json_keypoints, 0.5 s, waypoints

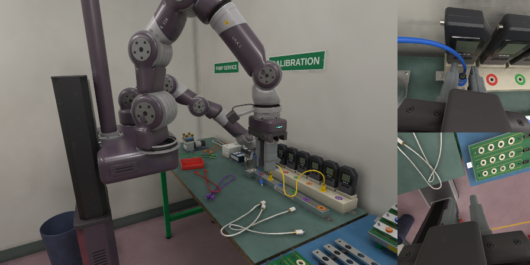R 288 -397 297, 1 -1 -100, -11 -99 1, 23. L 707 6 87, 77 -14 -62, -18 -98 1, 21. Base. Camera -95 -831 533, 40 88 -25, 90 -42 -5
{"right": {"points": [286.4, -396.0, 417.5, 289.9, -375.5, 297.4, 285.4, -417.9, 297.6]}, "left": {"points": [614.4, 23.5, 161.5, 703.3, -13.7, 87.2, 710.5, 26.5, 86.9]}, "base": [0.0, 0.0, 0.000]}

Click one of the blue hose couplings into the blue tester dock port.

{"right": {"points": [286.2, -396.0, 417.5, 289.7, -375.5, 297.4, 285.2, -417.9, 297.6]}, "left": {"points": [614.1, 23.9, 161.1, 704.9, -3.5, 87.0, 708.6, 16.2, 86.8]}, "base": [0.0, 0.1, 0.000]}
